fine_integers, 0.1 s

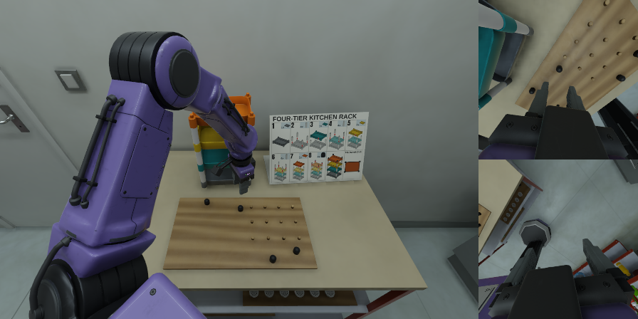R 372 -454 475, 0 0 -100, 0 -100 0, 94. L 493 336 157, 0 1 -100, -44 -90 -1, 38. Base. Head 38 44. Camera 115 50 734, 57 44 -69, 61 -79 0
37241,-45364,47461,31415,8,7,9400,49267,33612,15736,-30511,7049,-24,3813,0,0,0,6564,7612

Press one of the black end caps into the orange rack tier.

37253,-45360,47453,31421,10,-2,9400,49263,33486,8923,-30833,6138,-36,3813,-15,-9,-1,6536,7611
